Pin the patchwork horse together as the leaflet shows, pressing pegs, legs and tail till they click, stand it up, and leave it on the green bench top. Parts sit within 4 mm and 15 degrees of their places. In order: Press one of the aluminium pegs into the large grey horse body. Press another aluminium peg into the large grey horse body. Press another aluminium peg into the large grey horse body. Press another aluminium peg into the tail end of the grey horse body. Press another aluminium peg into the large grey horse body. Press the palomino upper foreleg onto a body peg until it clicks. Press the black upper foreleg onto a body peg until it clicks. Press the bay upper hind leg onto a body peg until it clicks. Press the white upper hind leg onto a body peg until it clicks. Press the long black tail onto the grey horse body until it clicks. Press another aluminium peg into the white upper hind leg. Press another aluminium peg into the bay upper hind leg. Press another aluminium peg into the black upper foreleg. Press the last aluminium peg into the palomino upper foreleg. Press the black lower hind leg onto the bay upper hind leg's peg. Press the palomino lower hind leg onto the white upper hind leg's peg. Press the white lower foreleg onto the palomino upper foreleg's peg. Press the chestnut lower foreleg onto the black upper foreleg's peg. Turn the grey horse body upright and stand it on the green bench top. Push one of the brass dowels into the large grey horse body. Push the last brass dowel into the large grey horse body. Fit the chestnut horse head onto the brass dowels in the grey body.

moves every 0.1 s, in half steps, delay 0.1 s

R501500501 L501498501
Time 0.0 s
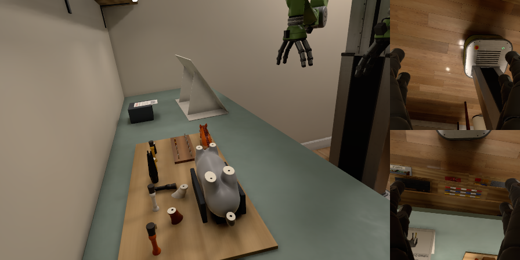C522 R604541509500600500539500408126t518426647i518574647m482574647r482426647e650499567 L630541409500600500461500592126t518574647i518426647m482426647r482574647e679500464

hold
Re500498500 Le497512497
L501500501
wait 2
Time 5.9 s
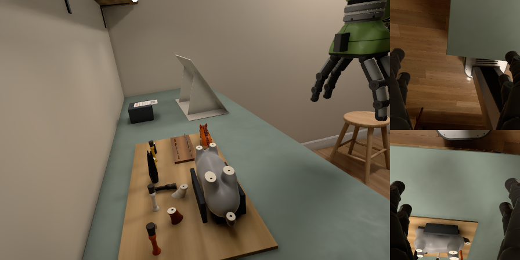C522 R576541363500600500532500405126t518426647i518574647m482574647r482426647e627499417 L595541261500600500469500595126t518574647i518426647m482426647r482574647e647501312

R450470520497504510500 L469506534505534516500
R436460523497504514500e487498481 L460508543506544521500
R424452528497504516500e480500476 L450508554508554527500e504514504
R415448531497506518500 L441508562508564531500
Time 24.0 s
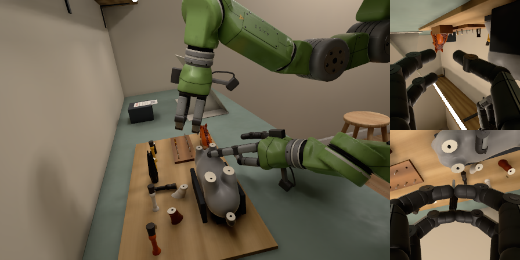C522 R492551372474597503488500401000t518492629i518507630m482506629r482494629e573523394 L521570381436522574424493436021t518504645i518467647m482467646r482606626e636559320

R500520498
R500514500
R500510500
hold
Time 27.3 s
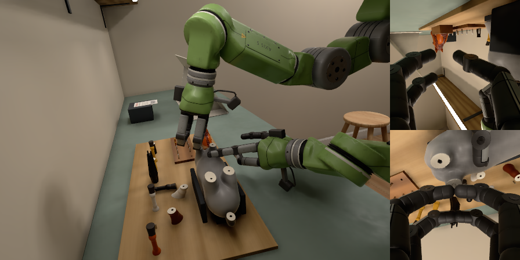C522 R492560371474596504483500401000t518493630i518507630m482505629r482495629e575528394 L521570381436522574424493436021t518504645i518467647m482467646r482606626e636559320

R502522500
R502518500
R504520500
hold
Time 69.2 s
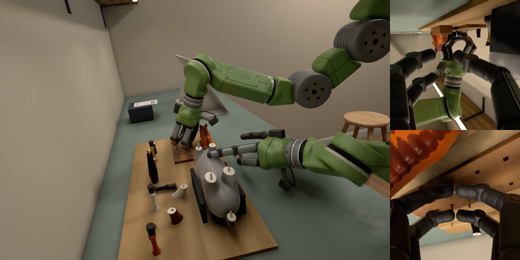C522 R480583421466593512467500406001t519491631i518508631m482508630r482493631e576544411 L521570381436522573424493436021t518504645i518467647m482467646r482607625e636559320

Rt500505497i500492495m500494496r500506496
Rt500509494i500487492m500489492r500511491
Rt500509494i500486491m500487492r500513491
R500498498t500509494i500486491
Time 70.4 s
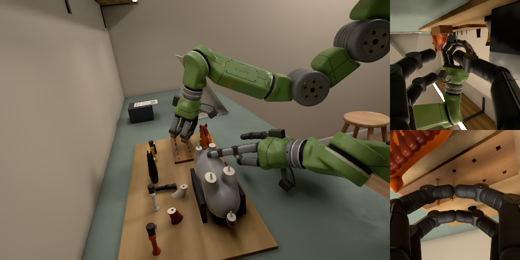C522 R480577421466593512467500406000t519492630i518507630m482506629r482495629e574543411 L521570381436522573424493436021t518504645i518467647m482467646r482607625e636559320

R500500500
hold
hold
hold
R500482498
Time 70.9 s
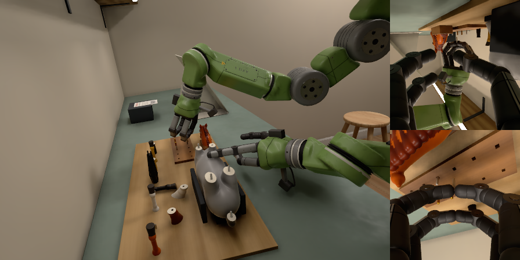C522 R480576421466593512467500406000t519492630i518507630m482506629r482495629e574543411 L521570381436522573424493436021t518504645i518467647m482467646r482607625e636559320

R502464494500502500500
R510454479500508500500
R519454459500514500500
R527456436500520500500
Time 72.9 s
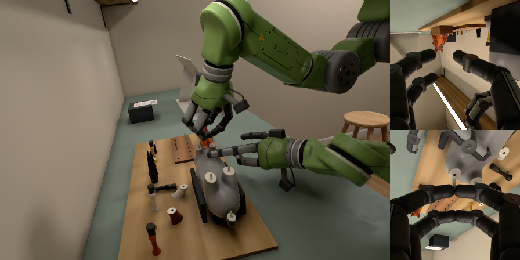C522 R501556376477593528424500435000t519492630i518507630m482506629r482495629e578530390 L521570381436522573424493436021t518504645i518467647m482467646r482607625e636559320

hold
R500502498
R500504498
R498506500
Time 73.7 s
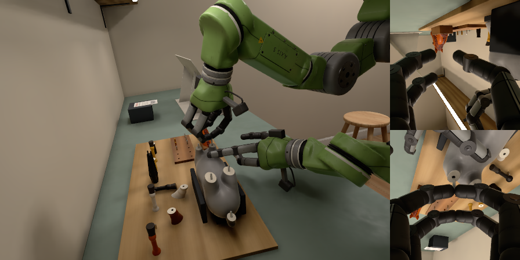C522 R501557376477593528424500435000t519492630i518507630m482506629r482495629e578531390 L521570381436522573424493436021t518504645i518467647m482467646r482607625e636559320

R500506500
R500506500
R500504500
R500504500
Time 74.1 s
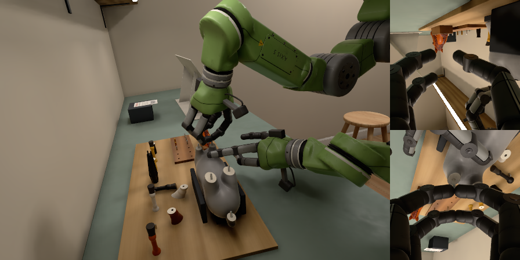C522 R501558376477593528424500435000t519492630i518507630m482506629r482495629e578531390 L521570381436522573424493436021t518504645i518467647m482467646r482607625e636559320

hold
hold
hold
R500504498t500514490i500479485m500481486r500520485
R500506498t500520484i500471476m500473477r500527476
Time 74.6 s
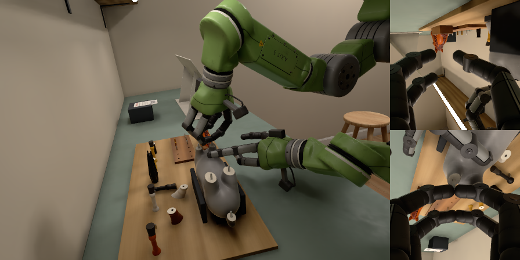C522 R501559376477593528424500435000t519492630i518507630m482506629r482495629e578532390 L521570381436522574424493436021t518504645i518467647m482467646r482607625e636559320

R500508498i500471475m500473477r500527476
R500508498i500470475
R500510498i500470474m500473477
R500512498
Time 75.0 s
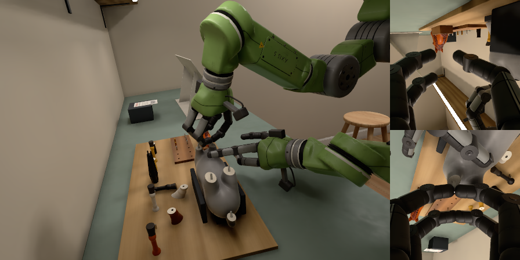C522 R501559376477593528424500435000t519493630i518507630m482505629r482495629e578532390 L521570381436522574424493436021t518504645i518467647m482467646r482607625e636559320

R502514498
R500516500
R500520500500500500500
R500518500
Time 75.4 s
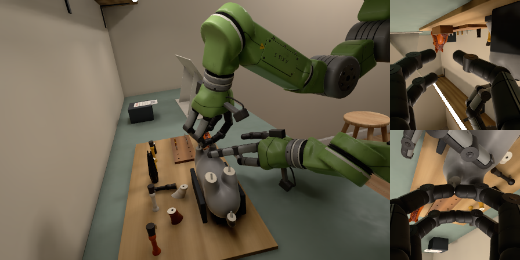C522 R501561376477593527424500435000t519493630i518507630m482505629r482495629e578533390 L521570381436522574424493436021t518504645i518467647m482467646r482607625e636559320

R502518500
R500522500
hold
hold
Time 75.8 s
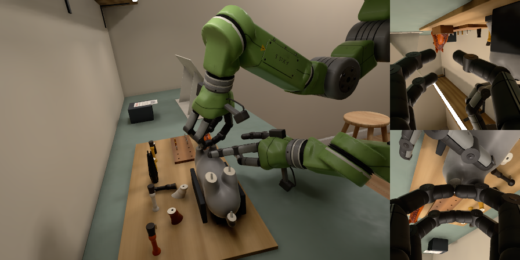C522 R501561376476593527424499435000t519492629i518508630m482505629r482495629e579534390 L521570381436522574424493436021t518504645i518467647m482467646r482607625e636559320

R500514498t499516489i500475482m500478484r500522483
R500508498t500506497i500490495m500491495r500509495
R500504498t500499500i500499500m500499500r500501500
R500500498t500498500i500501500m500501500r500499500
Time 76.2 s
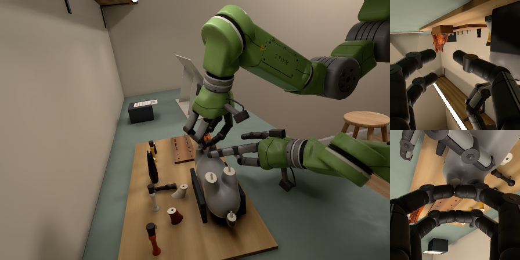C522 R501561376477593527424499435000t519492630i518507630m482505629r482495629e578533390 L521570381436522574424493436021t518504645i518467647m482467646r482607625e636559320

Rt500498500i500502500m500502500r500498500
R500496498t500498499i500502499m500502499r500498499
R500490500t500494500i500507499m500506499r500493499
R500480500t500493500i500507500m500507500r500493500
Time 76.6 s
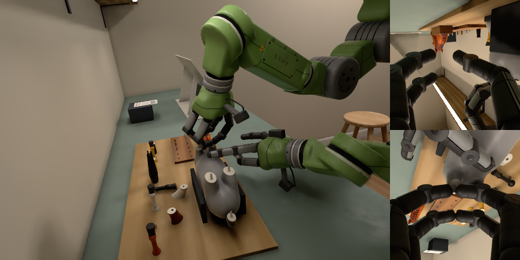C522 R501561376477593527424500435003t519490630i518509630m482508629r482493630e579533390 L521570381436522573424493436021t518504645i518467647m482467646r482607625e636559320

R500468500t499496501i500505501m500506501r500493501
R500458500m500504502e496462498 Le502502498
R500462498e496464500
R500472500e498472500 Le502500498
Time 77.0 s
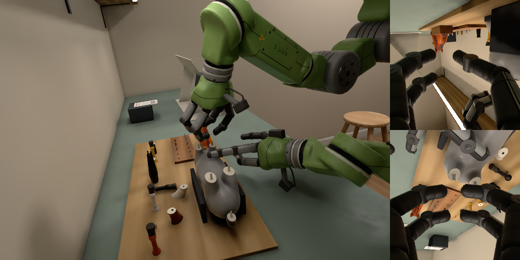C522 R501554376477593527424500435015t518484630i518515630m482514630r482486630e578529390 L521570381436522573424493436021t518504645i518467647m482467646r482607625e636559320

R500486500
hold
hold
hold
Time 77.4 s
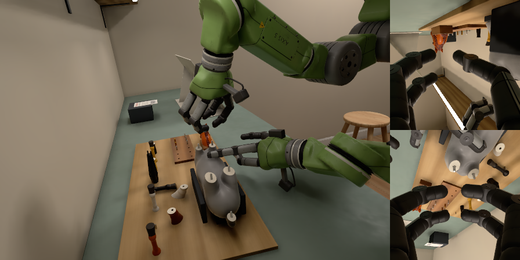C522 R501551376477593528424500435015t518484630i518515631m482515631r482485630e578525390 L521570381436522573424493436021t518504645i518467647m482467646r482607625e636559320

Rt500498502i500502502m500503502r500497502
Rt500486511i500514511m500515511r500485511
Rt500469517i500536518m500536518r500464518
Rt500453514i500549514m500548514r500452514
Rt500459507i500545506m500544506r500456506
Rt500470499i500528498m500528498r500472499
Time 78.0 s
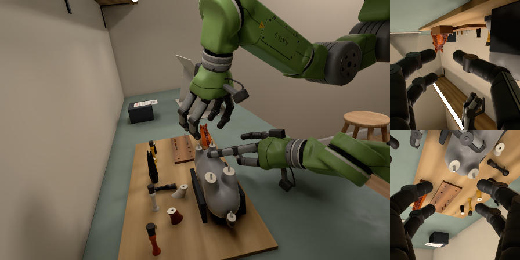C522 R501551376477593528424500435091t518447648i518554649m482554649r482446649e578525390 L521570381436522573424493436021t518504645i518467647m482467646r482607625e636559320

hold
hold
hold
Ri500501500m500501500
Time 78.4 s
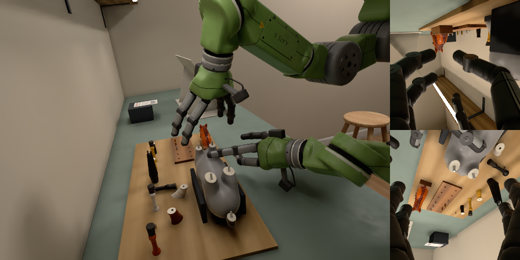C522 R501551376477593528424500435126t518426646i518573647m482573646r482427647e578525390 L521570381436522573424493436021t518504645i518467647m482467646r482607625e636559320

R496500500t500511500i500494500m500494500r500505500
R490500503t500514500i500488500m500488500r500511499
R483500507502502500500i500488500m500488500r500511500
R479502508502504502500t500508500i500489500m500489500r500511500
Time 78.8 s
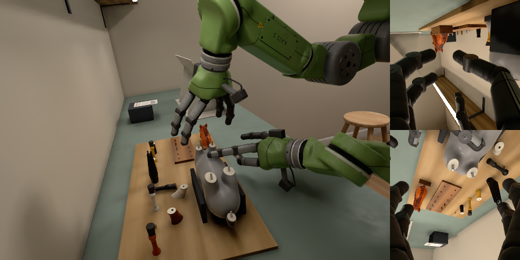C522 R500550376477593528424500435117t518435647i518568647m482568647r482432647e577525389 L521570381436522573424493436021t518504645i518467647m482467646r482607625e636559320

R475500510t500506500i500488500m500488500r500512500
R471500514502504502500t500505500i500488500m500488500r500512500
R469500516t500505500i500488500m500488500r500511500
R469500514502504502500t500506500i500488500m500488500r500511500
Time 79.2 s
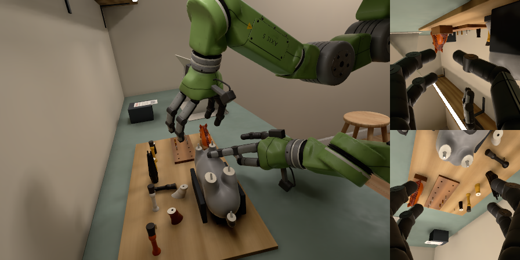C522 R495551379476593529422500437093t518444647i518553647m482553647r482446647e573524389 L521570381436522573424493436021t518504645i518467647m482467646r482607625e636559320

R469500514502504502500t500507500i500488500m500488500r500512500
R467500513502504502500t500508500i500488500m500488500r500512500
R469500514502504502500t500509500i500488500m500488500r500512500
R469500514502502504500t500509500i500488500m500488500r500512500
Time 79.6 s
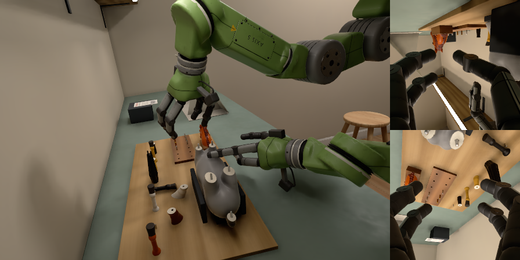C522 R488551382477592532420500440072t518452647i518540647m482540647r482459647e568523389 L521570381436522573424493436021t518504645i518467647m482467646r482607625e636559320

R469500514502502504500t500509500i500488500m500488500r500512500
R471502512502504502500t500511500i500489500m500489500r500512500
R471506512502504502500t500512500i500495500m500495500r500506500
R473510512502502502500t500512500i500495500m500495500r500506500
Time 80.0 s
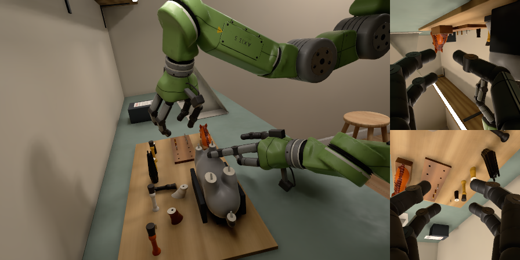C522 R481551385476591534419500442047t518463647i518526647m482526647r482473647e563521389 L521570381436522573424493436021t518504645i518467647m482467646r482607625e636559320

R473510512502502502500t500511500
R473512512502504502500t500508498i500485496m500485496r500516496
R475514510502504502500t500501500i500499500m500499500r500501500
R477518508502502502500t500504499i500495498m500495498r500505498
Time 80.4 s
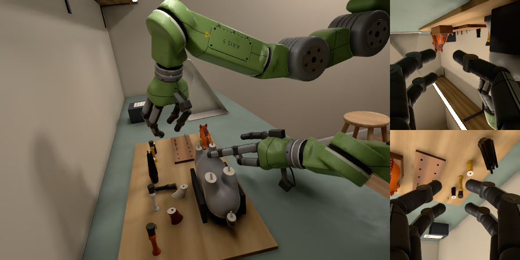C522 R475553388476590535417500444027t518477646i518520646m482520646r482480646e559520389 L521570381436522573424493436021t518504645i518467647m482467646r482607625e636559320

R477518510502502502500t500501501i500506502m500506502r500494502
R477520510502502502500r500496501
R479522508502502502500
R481526509
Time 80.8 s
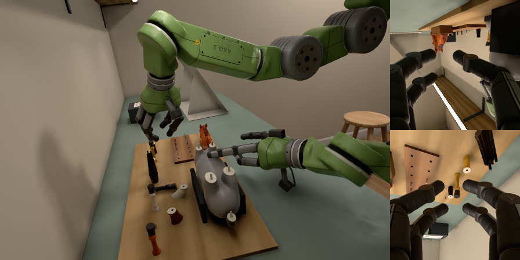C522 R469558390476589538416500446025t518479646i518520647m482520647r482480647e555519390 L521570381436522573424493436021t518504645i518467647m482467646r482607625e636559320

R481528509500502502500i500501500m500501500
R481528509
R481528507502502502500
R481528507502502502500
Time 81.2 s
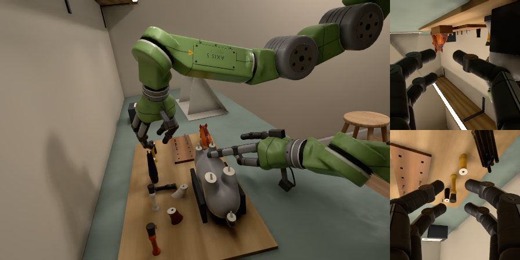C522 R466563392476589538415499447026t518479647i518521647m482521647r482479647e554519390 L521570381436522573424493436021t518504645i518467647m482467646r482607625e636559320

R481528507502502502500
R481526509500502502500
R483522507500502502500
R488518505
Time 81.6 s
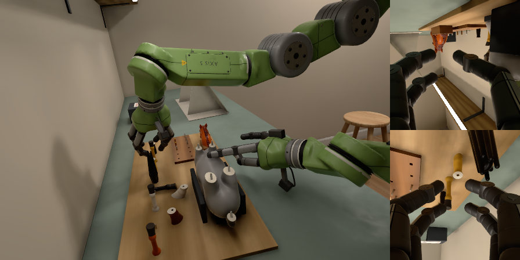C522 R461569394475588540414499449026t518479647i518521647m482521647r482479647e551517390 L521570381436522573424493436021t518504645i518467647m482467646r482607625e636559320

R492518503
R498526500
R500528498
R502528498
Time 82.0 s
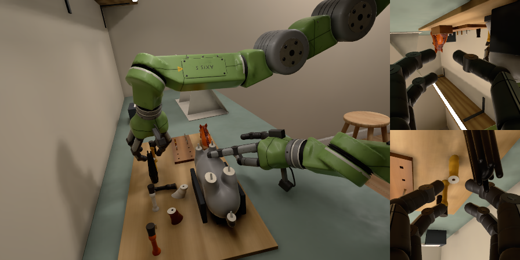C522 R459574395475588540414499449026t518479647i518521647m482521647r482479647e549515391 L521570381436522573424493436021t518504645i518467647m482467646r482607625e636559320

R500520500
R500512500
R500506500
hold
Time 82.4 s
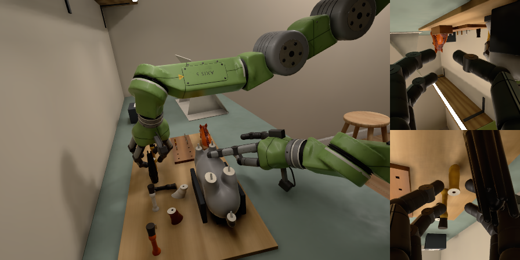C522 R459578395475588540414499449026t518479647i518521647m482521647r482479647e549516391 L521570381436522573424493436021t518504645i518467647m482467646r482607625e636559320

hold
hold
R502500498t500505500i500495500m500495500r500505500
hold
Rt500505500i500495500m500495500r500505500
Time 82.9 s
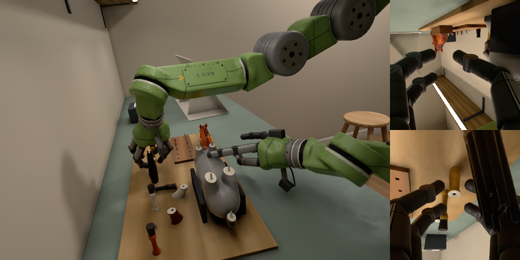C522 R460579395475588540414499449023t518481647i518520647m482520647r482481647e549516391 L521570381436522573424493436021t518504645i518467647m482467646r482607625e636559320

Rt500505500i500494500m500495500r500505500
Rt500505500i500495500m500495500r500505500
Rt500505500i500495500m500495500r500505500
Rt501500500i500499500m500494500r500505500
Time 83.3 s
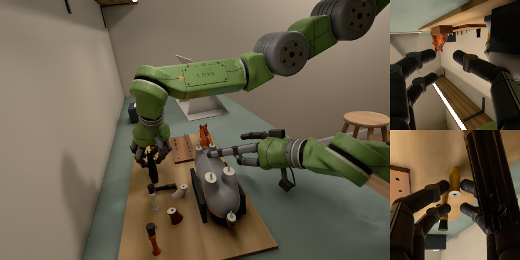C522 R460579395475588540414499449012t518486647i518515647m482514647r482487647e549516391 L521570381436522573424493436021t518504645i518467647m482467646r482607625e636559320

R500500498t500499500m500494500r500505500
Rm500494500r500505500
Rm500494500r500506500
Rt500505498i500493498m500496498r500504498
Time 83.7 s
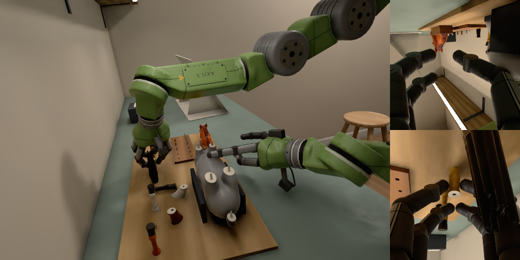C522 R460579394475588540414499449013t518485647i518514647m482507647r482492647e549516390 L521570381436522573424493436021t518504645i518467647m482467646r482607625e636559320

Rt500511496i500485494m500488494r500512494
R502496500t500517492i500477489m500480488r500519488
R502490500t500517492i500476488m500479488r500521488
R500474500i500476488
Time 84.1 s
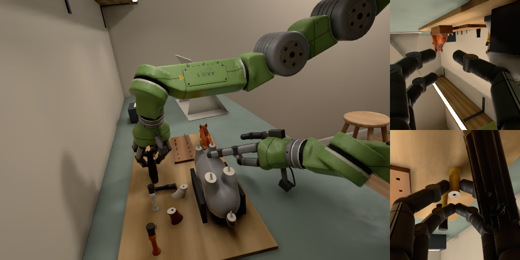C522 R460578394475588540414499449009t518487646i518513647m482505646r482495645e549516390 L521570381436522573424493436021t518504645i518467647m482467646r482607625e636559320

R500458498
R506442496
R519432491
R544434479
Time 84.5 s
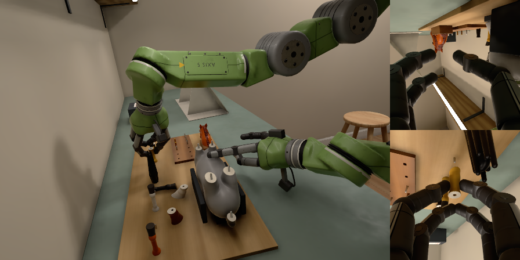C522 R461568394475588540414498449009t518488646i518512647m482505646r482495645e550516391 L521570381436522573424493436021t518504645i518467647m482467646r482607625e636559320

R569442469
R583450461
R590452459
R592454457500500496500
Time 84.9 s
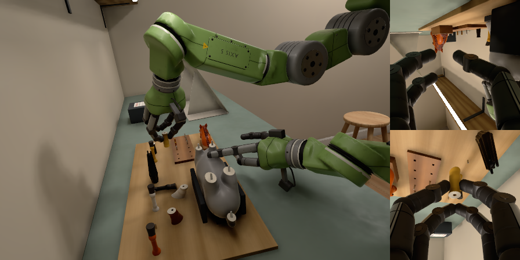C522 R475556387474588539414498449009t518488646i518512647m482505646r482495645e559522389 L521570381436522573424493436021t518504645i518467647m482467646r482607625e636559320

R592454457e553490488 Le502502498
R590456457500502496500e555476490 Le502504498
R586460459500502496500e555466492 Le504504498
R565476469e544470498 Le502502496
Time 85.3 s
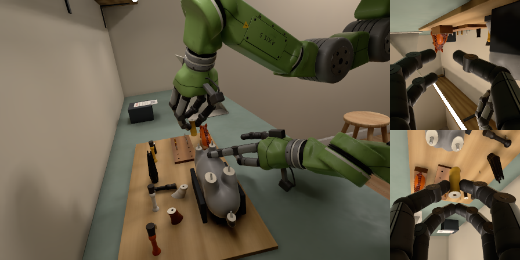C522 R495546379475589538414498448009t518488646i518512647m482505646r482495645e571522387 L521570381436522574424493436021t518504645i518467647m482467646r482607625e636559320

R540498481e528484500
R519516491e512500501
R506522496e506508502
R500518500
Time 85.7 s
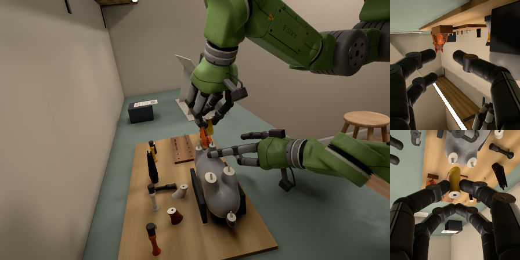C522 R502546375476589539414499449009t518488646i518512647m482505646r482495645e579519386 L521570381436522574424493436021t518504645i518467647m482467646r482607625e636559320

R498510500
hold
hold
hold
R502504502496498500500
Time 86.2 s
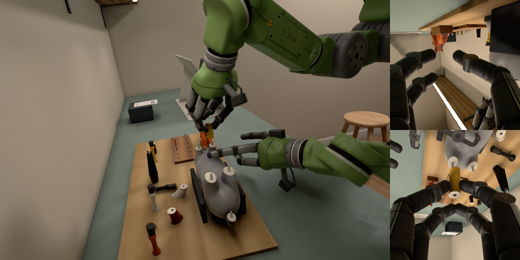C522 R502547375476589539414499449009t518488646i518512647m482505646r482495645e579520386 L521570381436522573424493436021t518504645i518467647m482467646r482607625e636560320

R504506502496496500500
R502506502496496500500
R500504500
R500506500
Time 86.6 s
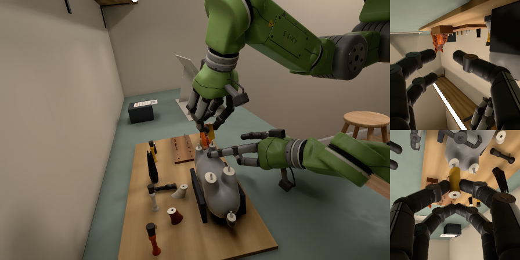C522 R503548375475590536415498447009t518488646i518512647m482505646r482495645e580522387 L521570381436522573424493436021t518504645i518467647m482467646r482607625e636560320

R500506500
R500506500
R500506500
R500506500
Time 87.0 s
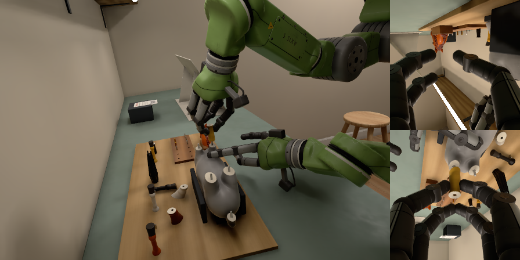C522 R503550375475590536415498447009t518488646i518512647m482505646r482495645e580523388 L521570381436522573424493436021t518504645i518467647m482467646r482607625e636560320

R500506500
R500508500i499476488
R500508498
hold
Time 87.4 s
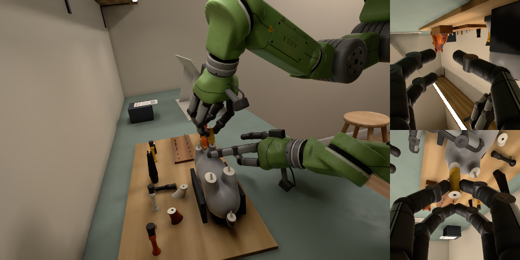C522 R503551375475590536415498447009t518488646i518512647m482505646r482495645e580524388 L521570381436522573424493436021t518504645i518467647m482467646r482607625e636560320

Ri499476488
R500500500i499476488
Ri499476488
Ri499476488
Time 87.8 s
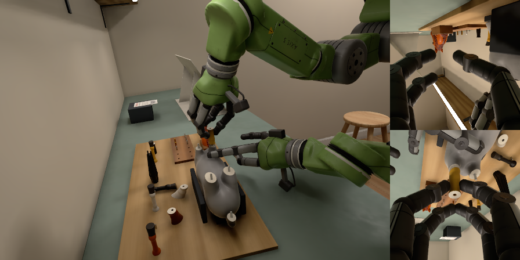C522 R503552375475590536415498447009t518488646i518512647m482505646r482495645e580524388 L521570381436522573424493436021t518504645i518467647m482467646r482607625e636560320

R500502500i499476488
R500506500i499476488
R500506500i499475488
R500506500i499475488
